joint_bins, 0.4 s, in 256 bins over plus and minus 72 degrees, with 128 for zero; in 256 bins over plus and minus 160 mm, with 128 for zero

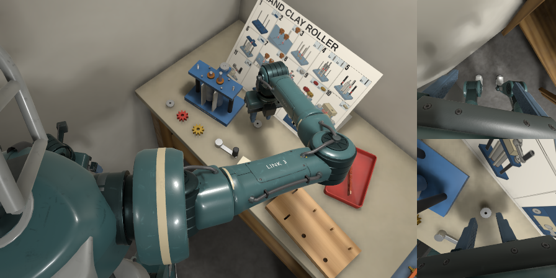R joints 52 74 -73 86 -99 70 4, 413 -484 58, 0 0 -100, 14 -99 0, 39. L joints -1 9 -42 121 1 -105 30, 295 62 21, 17 -3 -99, -21 -98 -1, 110. Torso joints 417. Base. Camera -110 -255 981, 44 -6 -89, -8 -100 3

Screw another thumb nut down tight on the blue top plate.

123 123 126 121 126 121 128 90 128 128 128 128 128 128 128 255 128 128 128 128
